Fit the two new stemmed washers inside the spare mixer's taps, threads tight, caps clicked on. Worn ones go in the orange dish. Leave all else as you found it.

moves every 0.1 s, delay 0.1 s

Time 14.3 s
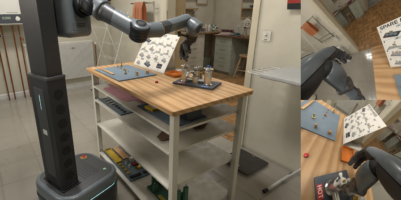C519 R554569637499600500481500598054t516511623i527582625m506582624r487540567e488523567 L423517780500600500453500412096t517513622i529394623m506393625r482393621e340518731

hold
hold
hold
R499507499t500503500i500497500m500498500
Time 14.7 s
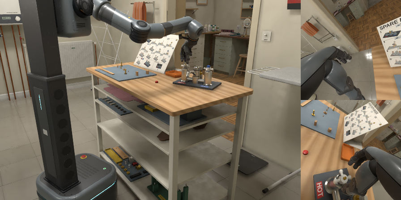C519 R555571637500600500481500598054t516511623i527582625m506582624r487540567e488524568 L423517780500600500453500412096t517513622i529394623m506393625r482393621e340518731

R499515499t500506500i500495500m500495500
R500518500
R500515500t500504500i500495500m500495500
R499508500t500504500i500495500m500495500
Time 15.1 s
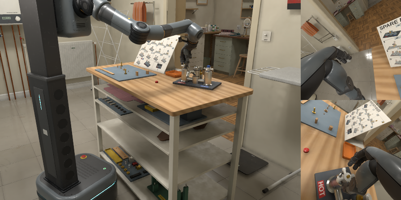C519 R555576637500600500481500598046t516516623i526578625m506578624r487540567e488525568 L423517780500600500453500412096t517513622i529394623m506393625r482393621e340518731

R499502500i499495500m500495500
Rt500504500i499495500m500495500
R500500500t500504500i499495500m500495500
Rt500504500i499494500m500496500
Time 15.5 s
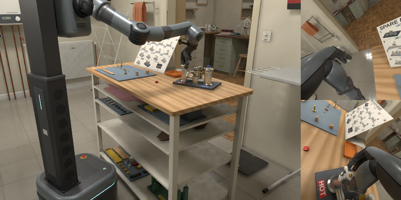C519 R555578637500600500481500598035t517520623i526571625m506572624r487540567e487526569 L423517780500600500453500412096t517513622i529394623m506393625r482393621e340518731

Rt500504500i499494500m500495500
Rt500499500i500497500m500501500
Rt501504499m500499499r500500499
Rt501508499i500498499m500497499r500500497
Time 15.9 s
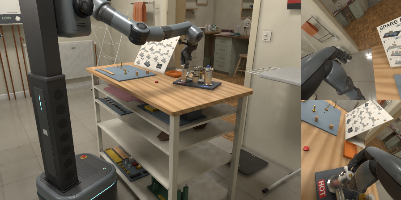C519 R555578637500600500481500598030t516521624i525567625m506569625r487540567e487526569 L423517780500600500453500412096t517513622i529394623m506393625r482393621e340518731

Rm500497499
R500498500500501500500i500497499m500497500r500500497
R500490500t500506499i500496499r500500497
R500481500r500500497
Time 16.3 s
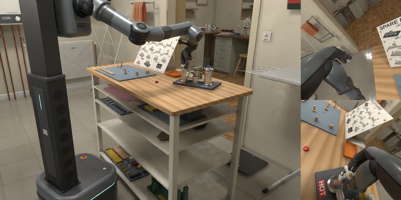C519 R555578637500600500482500598029t517523624i525567625m506569624r487540564e487526569 L423517780500600500453500412096t517513622i529394623m506393625r482393621e340518731

R499475500m500496499r500500497
R497474497
R488484485
R477498472m500497499r500501499
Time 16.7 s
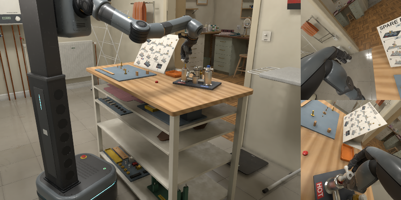C519 R554568637500600500482500598028t517523624i525567625m506569625r487540560e488523566 L423517780500600500453500412096t517513622i529394623m506393625r482393621e340518731

R470510464e475500459
R468517461t501508499m500496499r500501499
R469523464i500496499r500501498
R473526469t501509498
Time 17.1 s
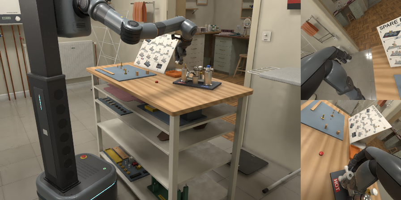C519 R543571623500600500482500598028t517523624i525566625m506569625r487541559e477523549 L423517780500600500453500412096t517513622i529394623m506393625r482393621e340518731

R484530481m500496498r500501498
R494535492
R498537498
R500536500
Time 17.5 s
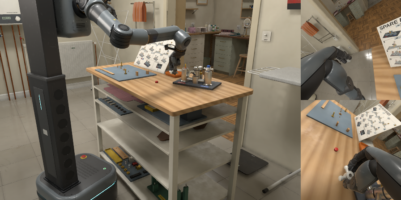C519 R535585613500600500482500598028t517523623i525566625m506568624r486543557e468527543 L423517780500600500453500412096t517513622i529394623m506393625r482393621e340518731

R500533500
R499531500
R499522499
R499515500
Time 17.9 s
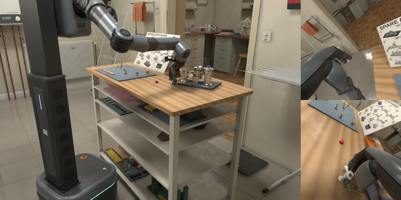C519 R535600614499600500482500598028t517523623i525566625m506568624r486543557e468532548 L423517780500600500453500412096t517513622i529394623m506393625r482393621e340518731

R500507500
hold
hold
hold
hold
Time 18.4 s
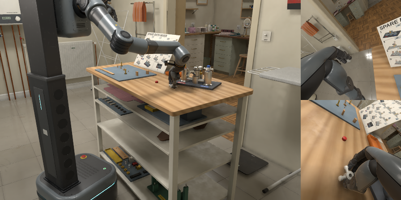C519 R535604613500600500482500598028t517523623i525566625m506568624r486543557e468534549 L423517780500600500453500412096t517513622i529394623m506393625r482393621e340518731

R500501500t500506499i500497499m500497499
Rt500502500i500499500m500499500
Rt500499500i500501500m500501500
Rt500499500i500502500
Rt500499500i500503500m500502500
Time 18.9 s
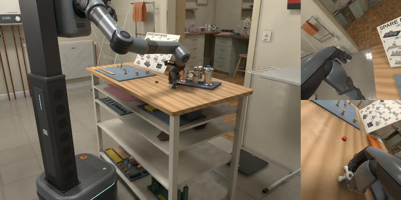C519 R535604613500600500482500598030t517521624i525567624m506569624r486543557e468534549 L423517780500600500453500412096t517513622i529394623m506393625r482393621e340518731

R500499500t500498500i500504500m500503500
R500492500t500494500i501509500m500507500r500499502
R500482500t500489500i501514500m500512500r500499505
R500473500t500486500i502516500m500515500r500499505
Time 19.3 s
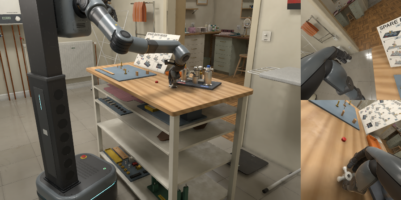C519 R535601613500600500482500598040t517518624i526574624m506574624r487542558e468534548 L423517780500600500453500412096t517513622i529394623m506393625r482393621e340518731

R500467501i501512500r500499506
R500464500r500499505
R501463501r500499504
R503464503
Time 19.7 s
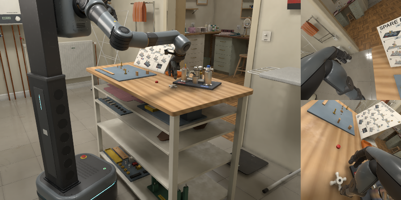C519 R535587613500600500482500598066t516506624i527588624m506587624r487540565e468529544 L423517780500600500453500412096t517513622i529394623m506393625r482393621e340518731

R507466507500501500500e510486499
R516472518500505500500
R525479528500510500500
R530484534500512500500
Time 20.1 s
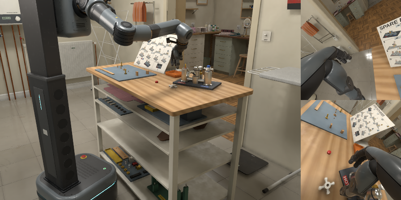C519 R541572621500600500489500599066t516505624i527588624m506588624r487540566e475524547 L423517780500600500453500412096t517513622i529394623m506393625r482393621e340518731

R531486535500512500500
R528489532500511499500
R523495527500509499500
R514505517500506499500
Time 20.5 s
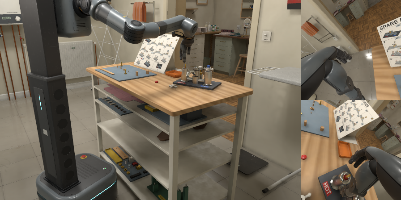C519 R552568633500600499504501600066t516505624i527588624m506588624r487540566e482523556 L423517780500600500453500412096t517513622i529394623m506393625r482393621e340518731

R506512507
R502510502
hold
hold
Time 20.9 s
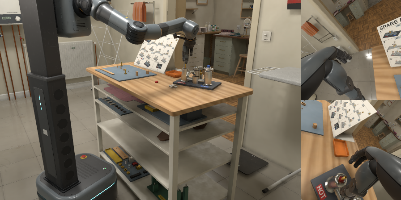C519 R555571637500600499508501600066t516505624i527588624m506588624r487540566e484524561 L423517780500600500453500412096t517513622i529394623m506393625r482393621e340518731

hold
R499509500t500503500i500496500m500497500
R500519499t500505500i499494500m500495500
R500525499t500505500
R500527500t500505500i499494500m500495500
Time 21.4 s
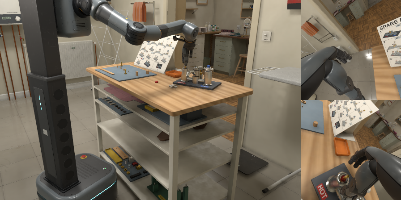C519 R555576636500600500508500600059t516508624i527584624m506584624r487540566e484527562 L423517780500600500453500412096t517513622i529394623m506393625r482393621e340518731

R499525500t500504500i500495500m500495500
R500518500t500504500i500495500m500495500
R500510500t500504500i500495500m500495500
Rt500504500i500495500m500495500
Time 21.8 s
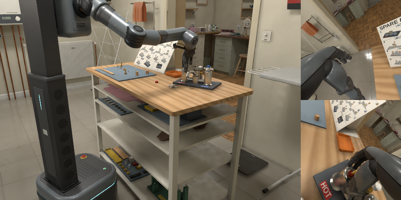C519 R555586637500600500508500600048t517513624i526578624m506578624r487540566e483530564 L423517780500600500453500412096t517513622i529394623m506393625r482393621e340518731

Rt500504500i500495500m500496500
Rt500504500i500496500m500496500
Rt500499500i500496500m500496500
Ri500496500m500496500
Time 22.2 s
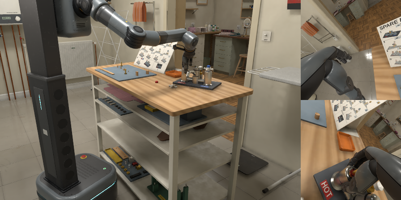C519 R555586636500600500508500600041t516516624i526572624m506573624r487540566e483530564 L423517780500600500453500412096t517513622i529394623m506393625r482393621e340518731

Ri500501500m500496500
Rm500496500
Rm500496500
Rt501504500i500498500m500500499
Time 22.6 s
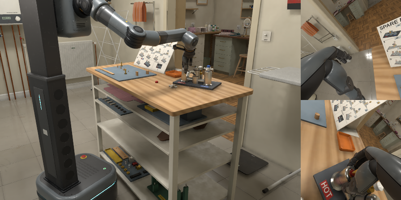C519 R555586637500600500508500600041t516513624i526573625m506568625r487540566e483530564 L423517780500600500453500412096t517513622i529394623m506393625r482393621e340518731

R500498500t501508499i500496499m500499499r500500498
R500490500r500500497
R500479500i500497500m500497500
R500469500t500507500i500496500r500500497
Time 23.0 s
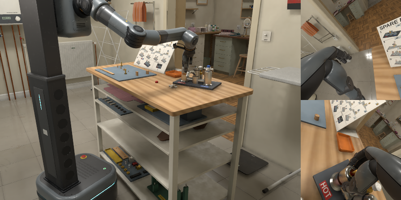C519 R556583637500600500508500600038t517516623i526571624m506569624r487540564e483529563 L423517780500600500453500412096t517513622i529394623m506393625r482393621e340518731

R500462501t500508500m500495499r500500497
R499460500t500508499i500495499
R496464498r500500497
R482488493
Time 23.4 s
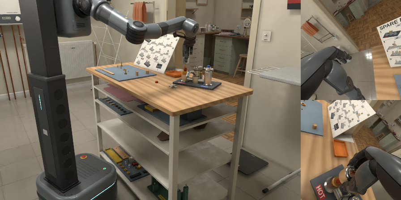C519 R555567636501600500508500600037t517516624i526571625m506569625r487540561e484524560 L423517780500600500453500412096t517513622i529394623m506393625r482393621e340518731

R467512488e480503472
R459527484t500509499r500501498
R459532483t500510499m500495498
R459534484t500512499i500495499m500494498
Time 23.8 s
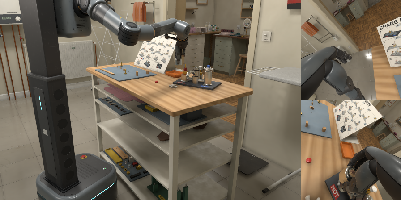C519 R541572631501600499508501600037t516516623i526570625m506569625r487541558e477524550 L423517780500600500453500412096t517513622i529394623m506393625r482393621e340518731

R459535485r500501499
R461534486i500494499
R463535486500499501500t501512498r500501499
R475535490t501510498i500495499m500495498r500501499
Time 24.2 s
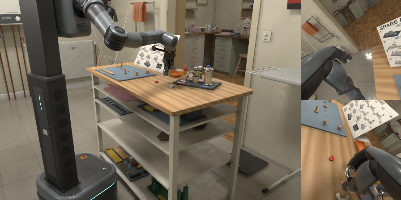C519 R524588625500600500508500600036t516516624i526570625m506569624r487542557e462529540 L423517780500600500453500412096t517513622i529394623m506393625r482393621e340518731

R488532496t501508499i500497500m500496499
R496525499i500496499
R500516500t501509499
R500507500t500508499
